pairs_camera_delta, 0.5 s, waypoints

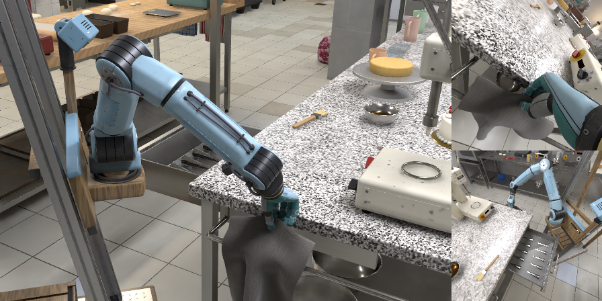R 120 185 1393, -2 91 41, 50 -35 79, 2, tips 16 39 123, 22 58 126, 4 55 125, -13 57 120, -28 54 109. Camera 889, 2 -91 -42

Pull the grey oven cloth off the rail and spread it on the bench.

position x=+27 y=-61 z=+22 rotation rx=-8.0 ry=-2.3 rz=+4.2 grip=-2 thumb thumb_x=+1 thumb_y=+17 thumb_z=-7 index index_x=-1 index_y=-13 index_z=-5 middle middle_x=+0 middle_y=-2 middle_z=-2 ring ring_x=+0 ring_y=+1 ring_z=+0 little little_x=+0 little_y=+0 little_z=+0
